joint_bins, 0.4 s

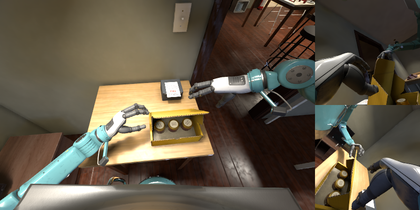R joints 46 66 -40 123 104 -52 -42, 404 -170 1023, 16 29 -94, 16 94 31, 96, tips 15 -10 124, 21 104 125, 4 104 125. L joints -4 37 -28 115 -23 30 71, 355 56 963, 29 -90 -33, -42 19 -89, 54, tips 15 -13 125, 21 -81 125, 4 -81 125. Torso joints 325. Base. Camera 135 1 1370, 58 1 -81, 1 -100 0

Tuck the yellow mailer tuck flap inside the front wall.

195 82 103 129 101 50 194 255 128 128 128 128 128 128 128 128 128 128 129 128 129 128 127 128 143 128 128 128 128 128 128 128 128 128 128 128 128 128
